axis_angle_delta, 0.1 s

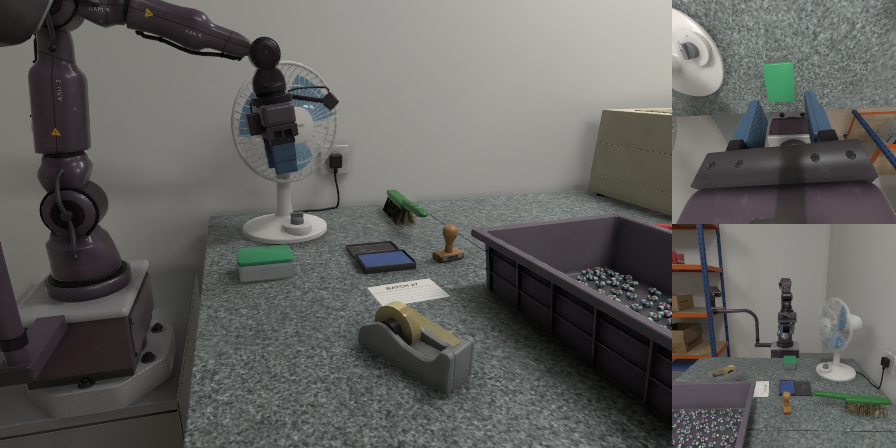R 339 11 220, 12 1 -99, 11 -99 0, 48. Camera 253 -760 361, 22 92 -32, 97 -23 0

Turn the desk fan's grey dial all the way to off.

position: 0.7 0.8 -0.9; rotation: 0.12 -0.75 0.65 9.3
